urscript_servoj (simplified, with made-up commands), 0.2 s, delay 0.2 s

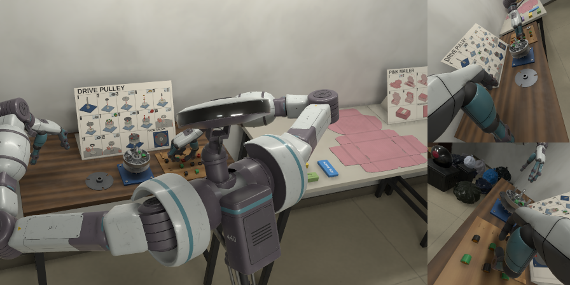R joints 123 72 -114 114 110 -40 -45, 609 -280 39, 2 2 -100, 32 95 2, 8, tips 25 38 133, 26 79 135, 9 54 93. L joints 87 43 -43 88 90 -84 -42, 784 217 152, 0 0 -100, -23 97 0, 119, tips 22 14 152, 30 -129 154, 5 -130 155. Torso joints 422. Camera -622 759 1326, 58 -57 -59, -62 -77 13
right: servoj([2.1549, 1.2529, -1.9980, 1.9827, 1.9238, -0.6916, -0.7807])
right: rq_move(238)
right: set_thumb([0.025, 0.038, 0.133])
right: set_index([0.026, 0.079, 0.135])
right: set_middle([0.009, 0.054, 0.093])
left: servoj([1.5129, 0.7472, -0.7566, 1.5308, 1.5750, -1.4682, -0.7406])
left: rq_move(0)
left: set_thumb([0.022, 0.014, 0.152])
left: set_index([0.030, -0.129, 0.154])
left: set_middle([0.005, -0.130, 0.155])
set_torso([0.422])

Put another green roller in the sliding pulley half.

right: servoj([2.1376, 1.2555, -2.0085, 2.0014, 1.8880, -0.6588, -0.7371])
right: rq_move(237)
right: set_thumb([0.025, 0.037, 0.133])
left: rq_move(1)
